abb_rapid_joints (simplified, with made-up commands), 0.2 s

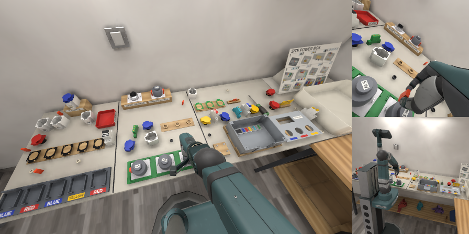R joints -91 -9 135 16 7, 31 409 128, -7 1 -100, 7 100 0, 7, tips 15 31 124, 16 61 125, 7 44 71. Torso joints 492. Base. Head 76 55. Camera -43 243 633, 14 56 -82, 97 -24 0
MoveAbsJ [-91.3,-8.5,135.3,15.8,6.9], v10, fine, tool0;
g_MoveTo 6.6;
Set_thumb [15.1,30.6,123.9];
Set_index [15.5,60.8,125.2];
Set_middle [6.7,43.7,70.9];
Set_torso [492.1];
Set_base [0.0,0.0,0.0];
Set_head [76.1,55.0];

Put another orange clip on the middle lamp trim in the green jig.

MoveAbsJ [-97.1,-6.6,136.9,12.7,8.3], v200, fine, tool0;
g_MoveTo 3.5;
Set_thumb [15.1,32.4,124.2];
Set_index [16.2,58.7,125.5];
Set_middle [6.6,43.6,71.2];
Set_base [0.1,0.0,0.0];
